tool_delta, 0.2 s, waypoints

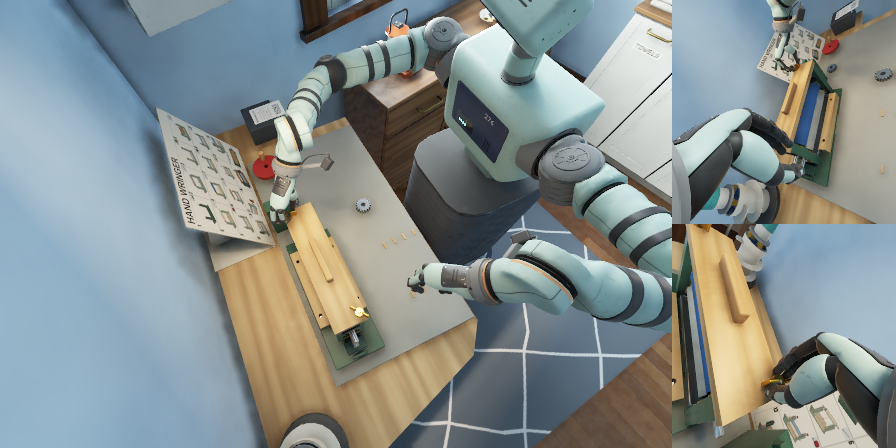R -152 658 364, 0 100 0, -50 0 -87, 15, tips 13 25 104, 18 51 106, 3 55 105. L 139 560 154, 0 100 0, 97 0 -26, 23, tips 13 -21 105, 17 -57 105, 4 -57 105. Base. Camera 875, -5 89 45, 100 6 0

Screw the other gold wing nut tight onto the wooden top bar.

R499501500500500517485t501514496i500493497m500494498 L500500500500500500501t500500500i500500500m500500500 B500500500
